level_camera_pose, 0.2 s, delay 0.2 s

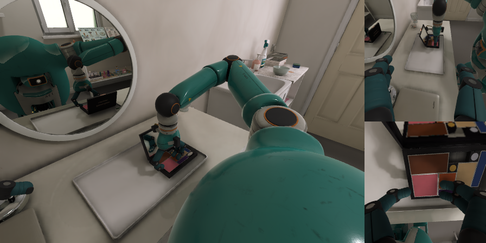R -29 455 452, 2 100 1, 66 -2 75, 53, tips 0 -35 132, 12 34 134, -12 34 133. L -283 211 198, 44 54 72, 82 8 -57, 126, tips 0 75 145, 12 -74 147, -12 -74 147. Base. Camera 1266, 2 52 85, 100 -4 0
R493614363502600501566498575053t500500500i500500500m500500500 L429553299544554572582508443126t500500500i500500500m500500500 B500500500

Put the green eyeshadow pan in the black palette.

R496613367502600501564498577042t500505498i500495497m500494498
